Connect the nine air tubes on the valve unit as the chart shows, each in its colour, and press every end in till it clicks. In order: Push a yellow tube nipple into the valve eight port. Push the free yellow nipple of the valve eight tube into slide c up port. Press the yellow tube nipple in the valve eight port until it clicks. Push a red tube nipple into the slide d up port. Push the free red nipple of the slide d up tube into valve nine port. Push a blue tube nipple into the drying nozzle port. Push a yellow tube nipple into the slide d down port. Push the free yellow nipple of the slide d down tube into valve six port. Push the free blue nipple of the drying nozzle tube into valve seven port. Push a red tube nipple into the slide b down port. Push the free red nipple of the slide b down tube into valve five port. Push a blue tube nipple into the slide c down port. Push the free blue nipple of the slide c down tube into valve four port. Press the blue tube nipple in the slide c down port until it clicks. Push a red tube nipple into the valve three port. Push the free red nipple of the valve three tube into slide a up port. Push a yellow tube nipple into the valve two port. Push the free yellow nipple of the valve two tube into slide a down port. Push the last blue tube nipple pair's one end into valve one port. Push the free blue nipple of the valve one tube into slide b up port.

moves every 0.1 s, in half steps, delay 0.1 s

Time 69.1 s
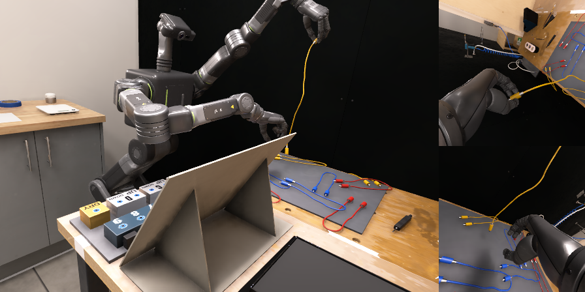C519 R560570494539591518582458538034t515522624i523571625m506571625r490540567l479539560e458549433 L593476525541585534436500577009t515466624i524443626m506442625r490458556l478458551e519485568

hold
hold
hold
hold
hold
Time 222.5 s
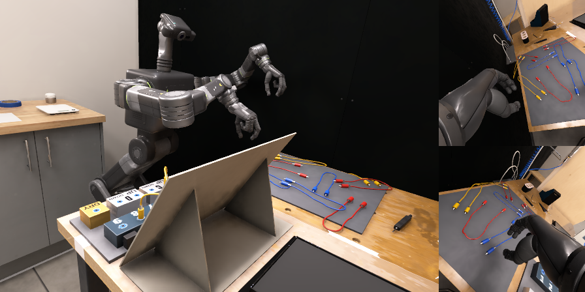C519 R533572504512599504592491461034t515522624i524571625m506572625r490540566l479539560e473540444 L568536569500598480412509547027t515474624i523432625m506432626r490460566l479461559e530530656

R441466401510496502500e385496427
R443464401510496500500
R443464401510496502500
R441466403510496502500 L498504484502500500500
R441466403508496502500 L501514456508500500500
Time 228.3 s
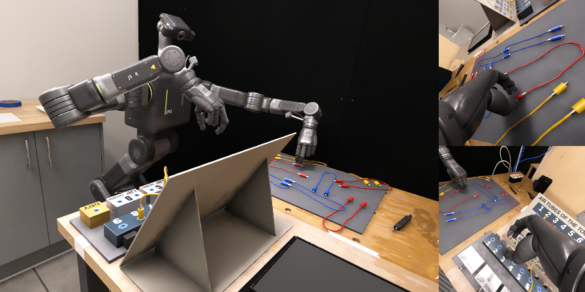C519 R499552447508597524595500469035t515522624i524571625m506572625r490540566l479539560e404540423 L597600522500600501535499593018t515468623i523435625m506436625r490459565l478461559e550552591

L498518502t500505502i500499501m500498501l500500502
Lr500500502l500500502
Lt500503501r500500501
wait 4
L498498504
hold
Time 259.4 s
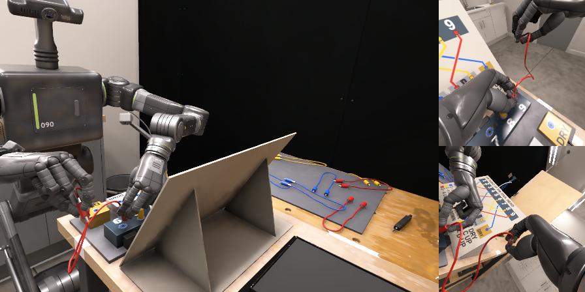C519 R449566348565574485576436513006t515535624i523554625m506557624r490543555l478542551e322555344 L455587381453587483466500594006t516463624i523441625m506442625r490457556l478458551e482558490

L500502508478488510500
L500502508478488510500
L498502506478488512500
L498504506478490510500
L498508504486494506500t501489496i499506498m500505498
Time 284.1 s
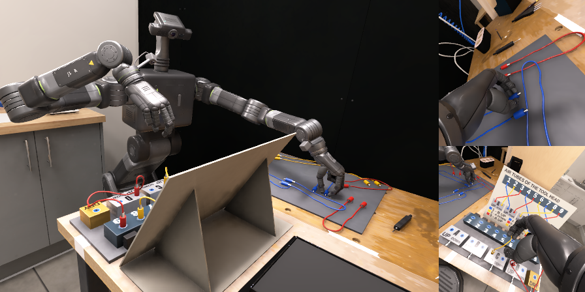C519 R464552431515597521582500442027t515526624i524568625m506568625r490540566l479539560e367542436 L605604458500600500414500552009t515466624i524441625m506442625r490460561l479460555e545555540

Lr500499497l500500498
L500502504
hold
Lr500499498l500499499
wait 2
L498470504t500489497r499499499l500499499
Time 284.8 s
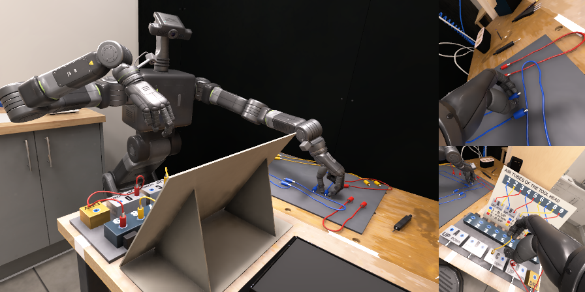C519 R464552431515597521582500442027t515526624i524568625m506568625r490540566l479539560e367542436 L605604459500600500414500552009t515466624i523441625m506442625r490458557l479459552e545555540

L494436504498500502500
L476408508492500504500
L456406517490498506500
L442408523488498506500
L436408523486498508500
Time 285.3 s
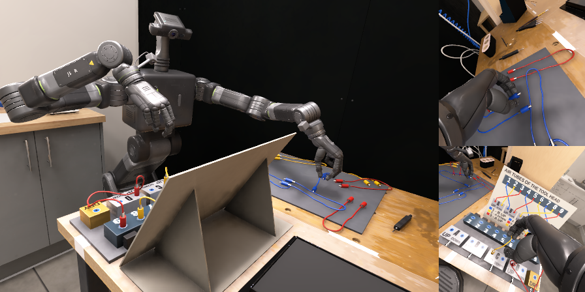C519 R465552431515597521582500442027t515526624i524568625m506568625r490540566l479539560e367542436 L599587460498600496414500551009t515466624i523441625m506442625r490457556l478458551e550551547

L432412525484498510500e527484550
L432414523484498510500
L430414525484498510500
L428414525484498510500
L430416525486498510500
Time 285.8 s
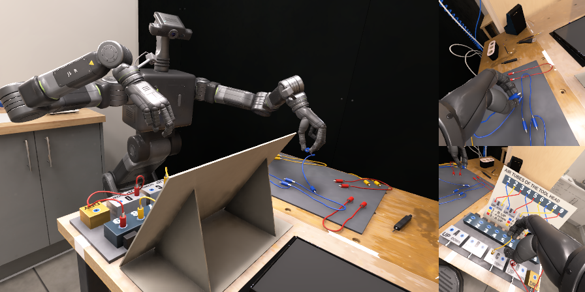C519 R464552431515597521582500442027t515526624i524568625m506568625r490540566l479539560e367542436 L581566465491598482413501549009t515466624i523441625m506442625r490457556l478458551e556548559

L428416523484498510500
L430418523484498510500
L430416523484498510500e504476508
L428416525484500510500e502472502
L428418525486500510500e500470498
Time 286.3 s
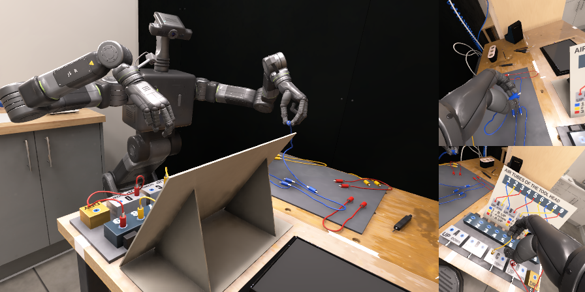C519 R465552431515597521582500442027t515526624i524568625m506568625r490540566l479539560e367542436 L563545470484593468412501547009t515466624i523441625m506442625r490457556l478458551e558544564

L430418525484498510500e498470494
L430418523484498510500e498470494
L438428521486498508500
L448440519490500508500
L460452514492500506500
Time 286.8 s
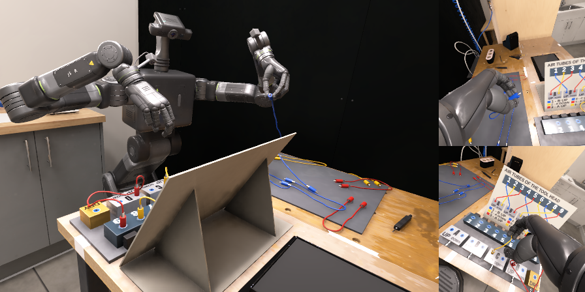C519 R464552431515597521582500442027t515526624i524568625m506568625r490540566l479539560e367542436 L546526475478587456411500545009t515466624i523442625m506442625r490457556l478458551e558537563

L470462512494500504500e498474500
L482478508496500502500e500480506
L494490506
hold
hold
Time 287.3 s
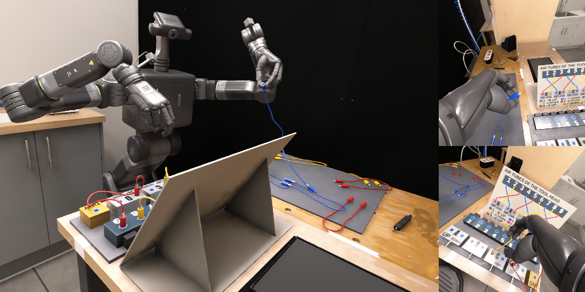C519 R465552431515597521582500442027t515526624i524568625m506568625r490540566l479539560e368542436 L540519477476585453411500545009t515466624i523442625m506442625r490457556l478458551e557532562

hold
hold
B500500508
B500501523
B499502541
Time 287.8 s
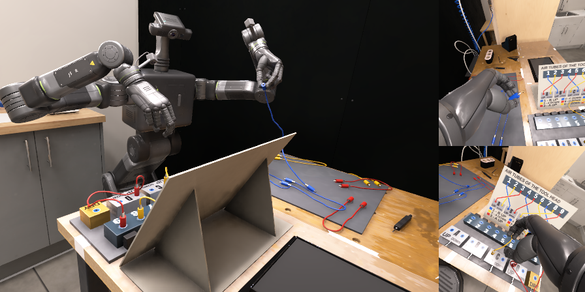C519 R466552431515597522583500444027t515526624i524568625m506568625r490540566l479539560e368542435 L541519478477585452410500544009t515466624i523442625m506442625r490457556l478458551e557532563

B499502555
B499502563
B499503565
B499503559
B499502548
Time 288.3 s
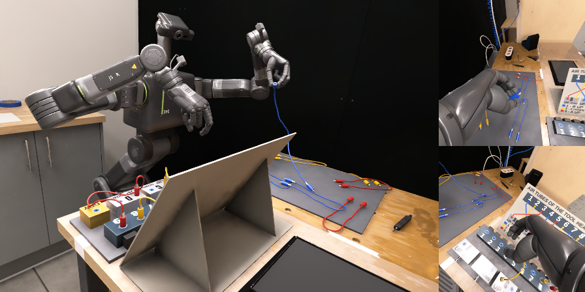C519 R492552442510597524592500462027t515526624i524568625m506568625r490540566l479539560e393542426 L556519503487585449403500525009t515466624i523442625m506442625r490457556l478458551e554532588

B499501531
hold
hold
hold
hold
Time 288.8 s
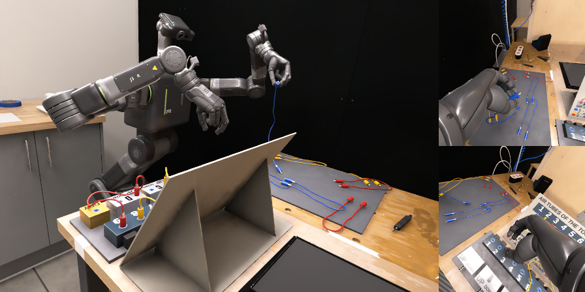C519 R500552446508597525595500469027t515526624i524568625m506568625r490540566l479539560e406542423 L559519512491585448402500518009t515466624i523442625m506442625r490457556l478458551e550532600

hold
hold
hold
hold
hold
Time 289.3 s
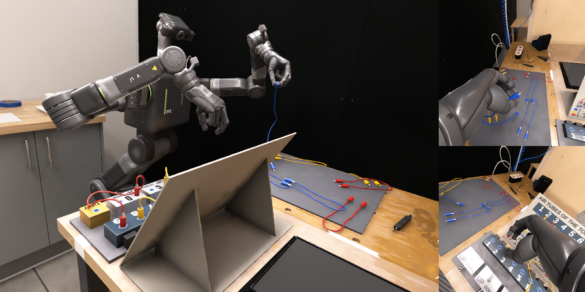C519 R500552446508597525595500469027t515526624i524568625m506568625r490540566l479539560e406542423 L559519512491585448402500518009t515466624i523442625m506442625r490457556l478458551e550532599

hold
R526504520494490500500t500497500i500503500m500503500 L496482520e498482518
R552508535488482498500 L492466536e496468532
R575512551484474498500m500503500 L493458544e494462536
R585514555482470498500 L494464542e492464536
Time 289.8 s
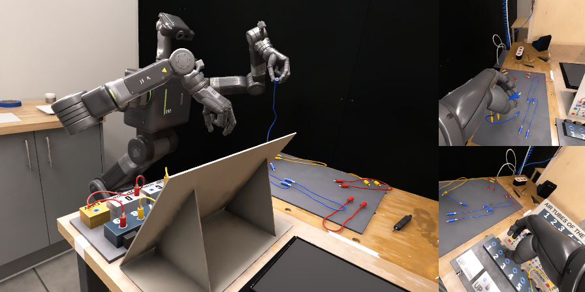C519 R507554450507598520597498477032t514523624i524571625m506571625r490540566l479539560e412543422 L558515516491585448402500517009t515466624i523442625m506442625r490457556l478458551e550529603

R589516557482468498500 L494466536e492466532
R589516555480470496500 L492468532e492474526
R585522557482470496500 L492474528e494482518
R587520559482470496500 L492472524e492478520
R585524561482472496500 L496484516
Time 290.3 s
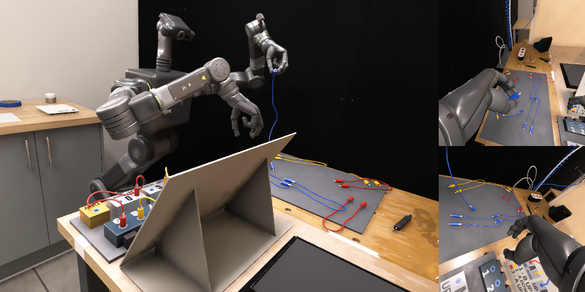C519 R530559464504600506600496505033t514523624i524571625m506571625r490540566l479539560e438545425 L557508524491585448402500518009t515466624i523442625m506442625r490457556l478458551e548522610

R583526559484474496500 L498494508
R581528559486476496500
R579532559486478498500e577500547
R579534561486478498500e575500551
R577536563488478496500e573502555
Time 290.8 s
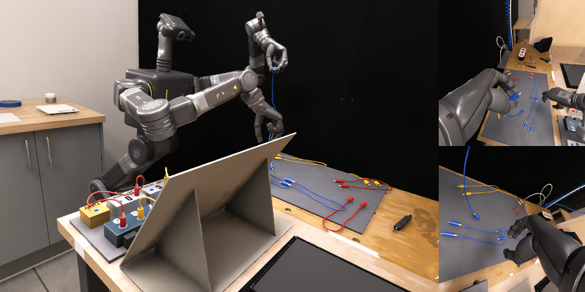C519 R551567478505600493596497527033t514523624i524571625m506571625r490540566l479539560e461547435 L557506526491585448402500518009t515466624i523442625m506442625r490457556l478458551e548520612

R575540561488480496500
R573536559488482496500
R565532551490484498500
R555528545492486498500
R542520534494488498500
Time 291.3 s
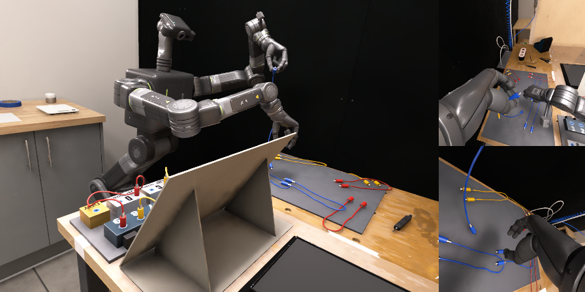C519 R570576493508598484590500543033t514523624i524571625m506571625r490540566l479539560e478547450 L557507526491585448402500517009t515466624i523442625m506442625r490457556l478458551e548520612

R530514526496492498500
R516506514498496498500
hold
hold
R496498498500500498500
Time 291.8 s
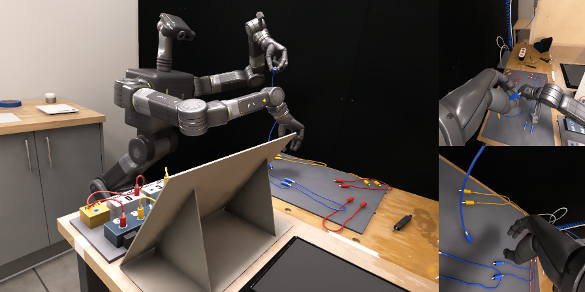C519 R576579497509598482588501548033t514523624i524571625m506571625r490540566l479539560e484548458 L557507526491585448402500518009t515466624i523442625m506442625r490457556l478458551e548520612

hold
hold
hold
R496496498
L496498496
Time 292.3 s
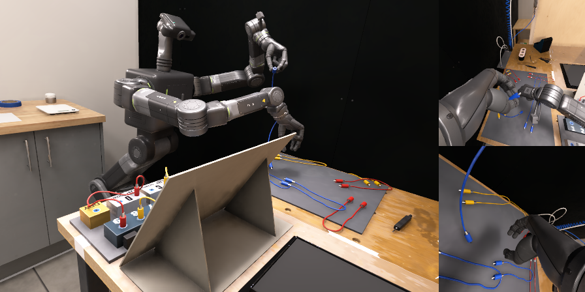C519 R576579497510598482588500548033t514523624i524571625m506571625r490540566l479539560e483548458 L557507526490585448402500518009t515466624i523442625m506442625r490457556l478458551e548520612

R496494498
R496496498
hold
hold
hold
R484508514498510500500
